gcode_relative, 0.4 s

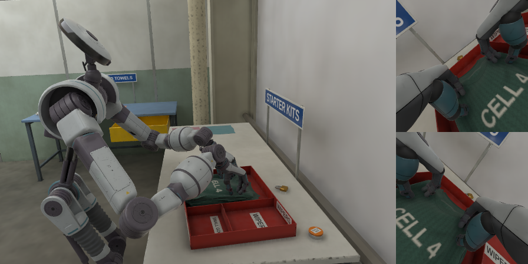R 709 -116 858, 1 -1 -100, 97 25 1, 19, tips 22 39 153, 30 79 154, 6 78 154. L 703 63 854, 2 -1 -100, -97 23 -2, 26, tips 21 -35 153, 29 -81 155, 6 -81 155. Base. Camera 418 -1310 1539, 10 95 -29, 99 -11 -4

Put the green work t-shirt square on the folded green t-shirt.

T1 G91 G1 X0.3 Y-0.4 Z4.2 A0.0 B0.0 C0.0 S19.1
T1 M100 (index) 0.0 1.0 0.4
T2 G91 G1 X0.3 Y0.0 Z4.9 A0.0 B0.0 C0.0 S26.4
T2 M100 (middle) -1.1 -0.8 -0.1
